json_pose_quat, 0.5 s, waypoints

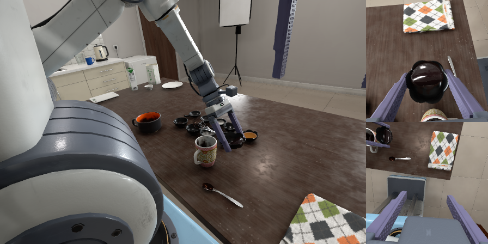R 547 -267 428, 0 0 -100, 0 -100 0, 80. L 701 -69 151, -2 -53 -85, -100 3 0, 70. Camera 281 -312 492, 58 66 -47, 71 -69 -10
{"right": {"position": [0.547, -0.267, 0.428], "rotation": [0.000, 1.000, 0.001, 0.000], "gripper": 0.080}, "left": {"position": [0.701, -0.069, 0.151], "rotation": [0.199, 0.669, -0.690, 0.191], "gripper": 0.070}}

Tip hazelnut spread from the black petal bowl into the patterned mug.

{"left": {"position": [0.702, -0.196, 0.129], "rotation": [0.197, 0.680, -0.679, 0.196], "gripper": 0.060}}
